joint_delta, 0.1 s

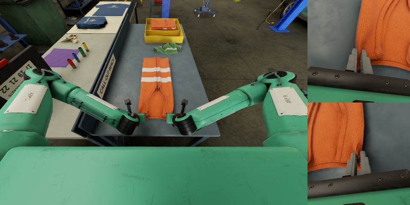R joints 78 36 -120 139 -162 85 -60, 413 -111 827, 60 10 -80, 0 -99 -12, 9. L joints 79 31 -119 137 21 -88 121, 415 91 828, 61 -8 -79, 0 -100 10, 8. Torso joints 619. Base. Head 0 56. Camera 125 0 1398, 56 0 -83, 0 -100 0

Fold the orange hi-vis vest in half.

R532509528507589479475496 L527513532508582522471496 B500500500
